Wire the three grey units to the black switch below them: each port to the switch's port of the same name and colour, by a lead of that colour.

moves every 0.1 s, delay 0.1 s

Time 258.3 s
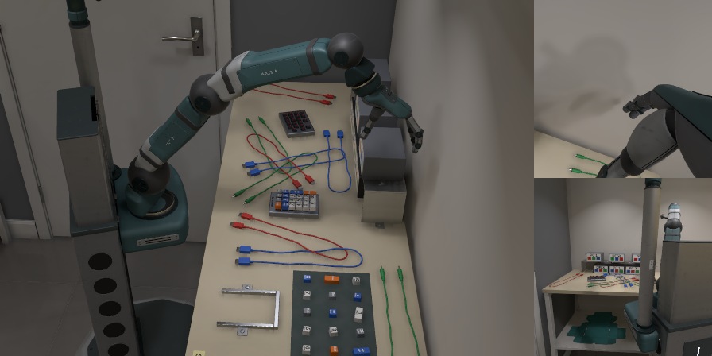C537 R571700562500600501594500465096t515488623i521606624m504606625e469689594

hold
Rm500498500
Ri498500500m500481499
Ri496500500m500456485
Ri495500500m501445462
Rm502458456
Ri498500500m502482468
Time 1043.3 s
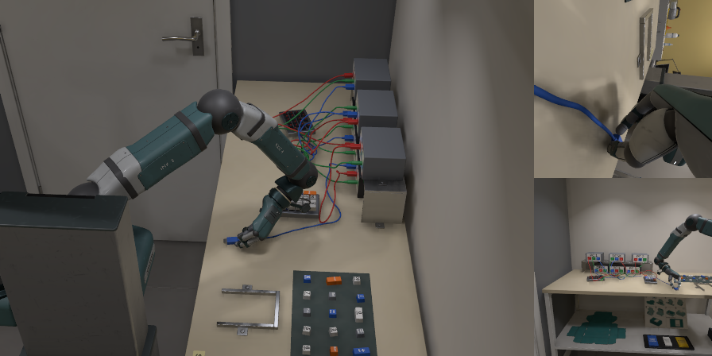C537 R485785574428568516479500402005t515533624i516562625m507544565e476681561

R498502503m500499505
R499502503501499500500m500500504
R499502503501499500500t501487500i500511500m500500503
Rm500500502
Rm500500502
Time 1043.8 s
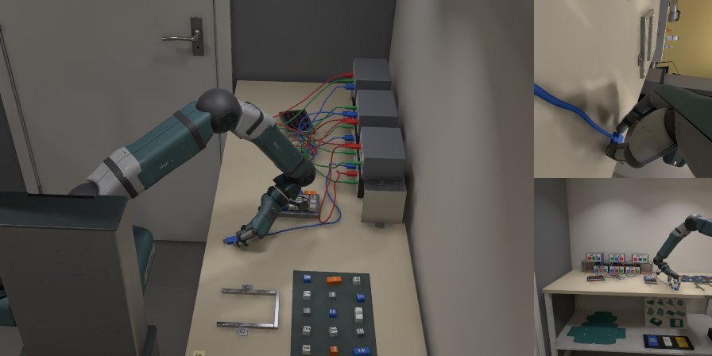C537 R484785575428568514481501402016t515525624i515569625m507544571e475681562

hold
hold
R495501498500500498500
R490501497499500497500
R487501501499500495500
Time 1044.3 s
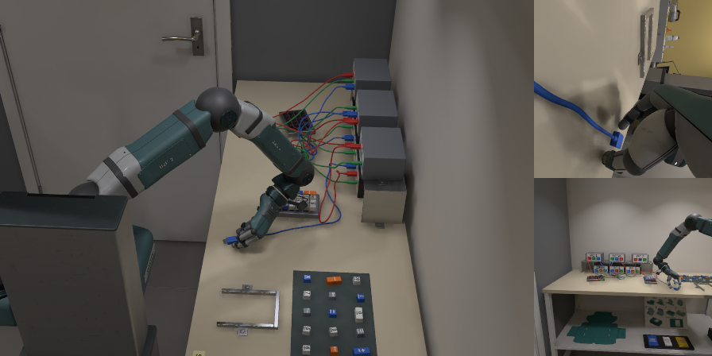C537 R482785575429569514481501402023t515519624i515572625m507544572e474679562

R488501506499499494500
R491501511499499494500
R494501514499499494500
R496501515499498495500
R498502514500497498500
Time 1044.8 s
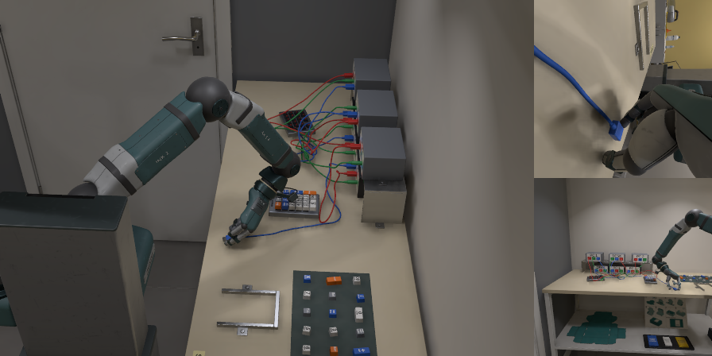C537 R479785579436576511483500401024t514520624i515576625m507544572e470676565

R499502509
R500502504
hold
hold
hold
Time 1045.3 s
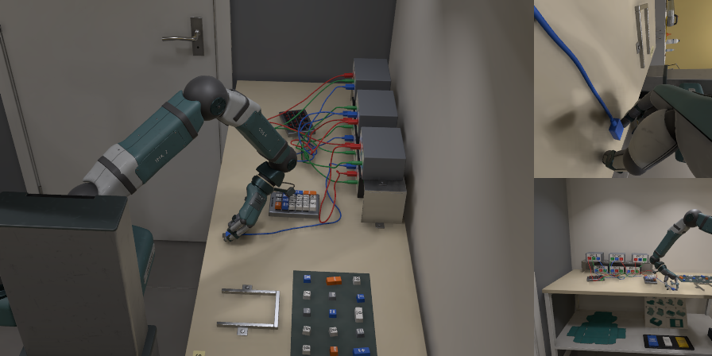C537 R478785582436576510485500401024t514521624i515576625m507544572e468676568

hold
hold
R501502501t501510499i501486499
R501502502t503526494i504471494m500500499
R501502503t505542484i507457483m500500497
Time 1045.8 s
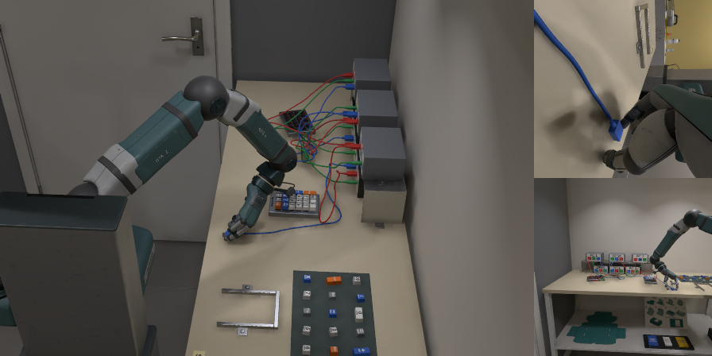C537 R478785582436576510485500401018t514524624i515571625m507543572e468676568

R501502503t506542478i508458476
R503502502t504537482i507462480m500500497
R503502501t503530488i506468486m500500497
R504502501t502523492i504474491m500500497
Rt502516495i503481494m500500497
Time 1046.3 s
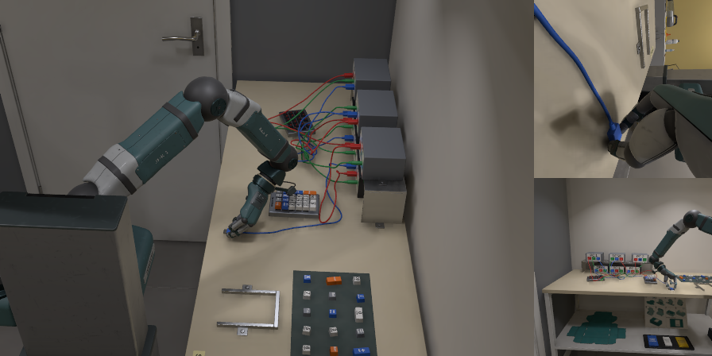C537 R479785583436576509485500401003t515535623i515563625m507544568e469677568

R503503501t501509498i500488497m500500497
R503506501501500499500t501502500i496496499m500500497
Rt501500500i499499500m500501498
R500502500m500500502
Rm500500505
